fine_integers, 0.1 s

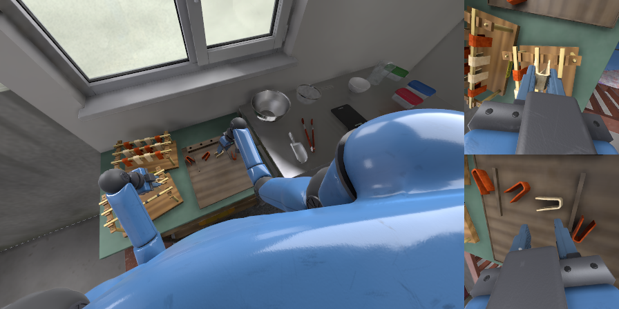R 559 -160 110, 13 35 -93, 28 -91 -31, 43. L 450 197 216, 27 -20 -94, -96 -3 -27, 23. Base. Camera 92 -26 877, 47 -19 -86, -38 -92 0
55934,-16049,11036,-27661,-3589,-2510,4255,44968,19683,21628,-21562,21506,-5321,2311,0,0,0

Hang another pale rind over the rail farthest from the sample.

56092,-18161,10149,-28488,-1688,-1765,4255,42373,24489,21652,-21848,20318,-4503,2023,-7,-19,0
